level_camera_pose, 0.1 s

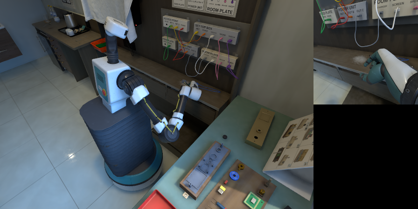R 164 803 1033, -43 68 59, 64 -23 73, 13, tips 15 26 124, 15 66 126, 6 43 75, -10 40 66, -21 40 59. Base. Camera 1643, -5 68 73, 100 7 0
R541701508457568559564477573013t500500500i500500500m500500500r500500500l500500500 B500500500

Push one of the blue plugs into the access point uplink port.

R544707513455568558564480574014i500501500l500500501
